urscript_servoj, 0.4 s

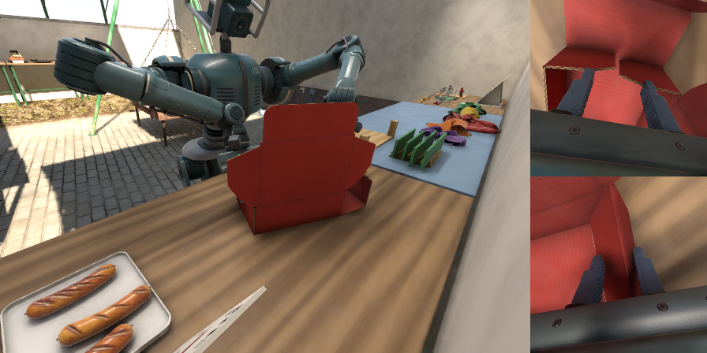R joints 111 45 -122 130 -122 69 -68, 437 -171 64, 51 -4 -86, -28 -95 -13, 35. L joints 114 13 -123 83 -62 68 -48, 501 52 86, 1 -1 -100, 96 -28 1, 57. Torso joints 327. Base. Camera 874 -466 398, -70 55 -46, 60 80 3
servoj([1.9345, 0.7784, -2.1259, 2.2743, -2.1360, 1.2019, -1.1802]) # right
rq_move(174) # right
servoj([1.9830, 0.2282, -2.1440, 1.4484, -1.0823, 1.1807, -0.8460]) # left
rq_move(124) # left
set_torso([0.327])
set_base([0.000, 0.000, 0.0000])

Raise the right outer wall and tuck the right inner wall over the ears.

servoj([1.9099, 0.6792, -2.1529, 2.2215, -2.1085, 1.2743, -1.2014]) # right
rq_move(190) # right
servoj([1.9671, 0.2259, -2.1500, 1.4423, -1.0834, 1.1767, -0.8540]) # left
rq_move(122) # left
set_torso([0.326])
set_base([0.000, 0.000, 0.0001])
